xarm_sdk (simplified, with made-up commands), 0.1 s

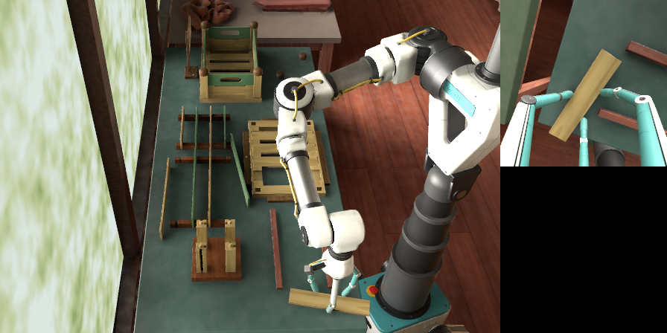R 424 147 13, 1 1 -100, -48 -88 -2, 66, tips 0 -31 200, 36 24 199, -38 22 200. Base. Camera 949 829 1328, -27 -65 -71, -93 36 2
arm.set_servo_cartesian([423.8, 147.3, 13.0, -179.0, -0.2, -28.6])
arm.set_gripper_position(319)
arm.move_thumb(0.0, -31.0, 200.4)
arm.move_index(36.0, 23.7, 199.3)
arm.move_middle(-37.5, 22.1, 200.1)
base.move(0.0, 0.0, 0.0)

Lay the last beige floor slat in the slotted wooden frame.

arm.set_servo_cartesian([419.8, 159.0, 11.2, -179.0, -0.1, -16.1])
arm.set_gripper_position(304)
arm.move_thumb(0.0, -28.3, 200.0)
arm.move_index(37.0, 21.7, 199.3)
arm.move_middle(-37.1, 21.3, 199.2)
base.move(-0.1, 0.1, 0.0)
